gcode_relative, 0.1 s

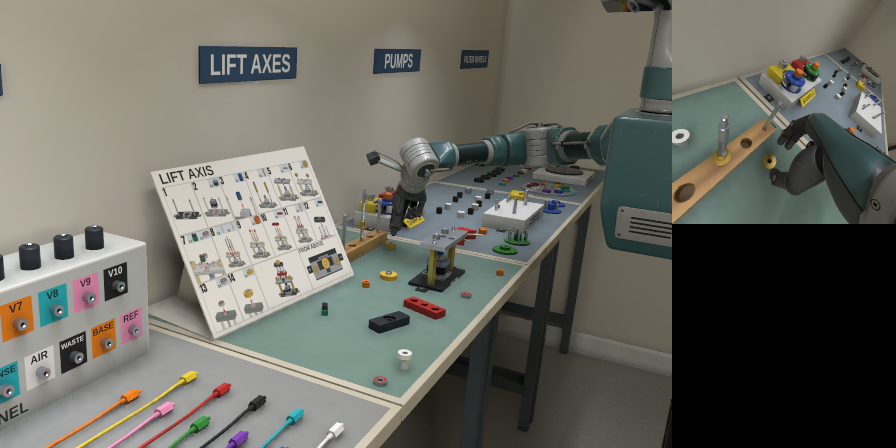R 602 -222 58, 15 6 -99, 33 -94 -1, 38, tips 15 20 124, 24 73 125, 7 73 125, -10 40 66, -22 39 60. Base. Camera -11 1234 504, 45 -85 -27, -87 -48 5

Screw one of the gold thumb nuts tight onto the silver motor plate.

G91 G1 X0.8 Y1.1 Z-8.3 A0.0 B0.0 C0.0 S38.0
